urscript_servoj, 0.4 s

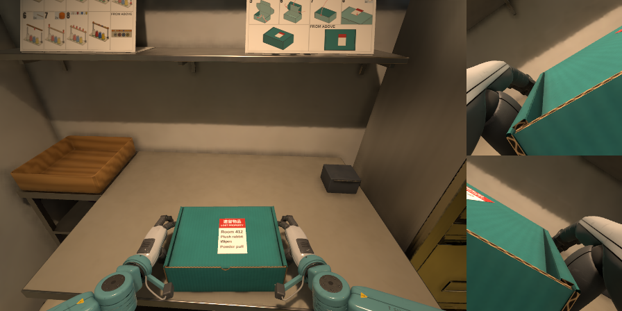R joints 42 40 -77 100 -32 -51 107, 544 -138 68, 57 22 -79, 82 -7 57, 96, tips 12 -9 122, 20 96 126, 4 107 126. L joints 29 41 -58 100 -32 -41 98, 546 177 65, 57 -22 -79, -82 -7 -57, 96, tips 13 9 122, 21 -97 127, 4 -107 125. Torso joints 399. Base. Head 0 32. Camera 130 0 616, 85 0 -52, 0 -100 0
servoj([0.7320, 0.6947, -1.3471, 1.7528, -0.5566, -0.8961, 1.8752]) # right
rq_move(1) # right
set_thumb([0.012, -0.009, 0.122]) # right
set_index([0.020, 0.096, 0.126]) # right
set_middle([0.004, 0.107, 0.126]) # right
servoj([0.4998, 0.7192, -1.0203, 1.7513, -0.5570, -0.7113, 1.7081]) # left
rq_move(0) # left
set_thumb([0.013, 0.009, 0.122]) # left
set_index([0.021, -0.097, 0.127]) # left
set_middle([0.004, -0.107, 0.125]) # left
set_torso([0.399])
set_base([0.000, 0.000, 0.0000])
set_head([-0.0001, 0.5506])

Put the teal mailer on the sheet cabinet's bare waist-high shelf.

servoj([0.7352, 0.6862, -1.3503, 1.7556, -0.5554, -0.8854, 1.8728]) # right
rq_move(8) # right
set_thumb([0.019, -0.007, 0.122]) # right
set_index([0.026, 0.093, 0.127]) # right
servoj([0.5052, 0.7141, -1.0285, 1.7535, -0.5546, -0.6956, 1.7024]) # left
rq_move(5) # left
set_thumb([0.018, 0.008, 0.123]) # left
set_index([0.027, -0.096, 0.127]) # left
set_middle([0.004, -0.106, 0.125]) # left
set_base([-0.011, 0.000, -0.0061])
set_head([-0.0025, 0.5500])
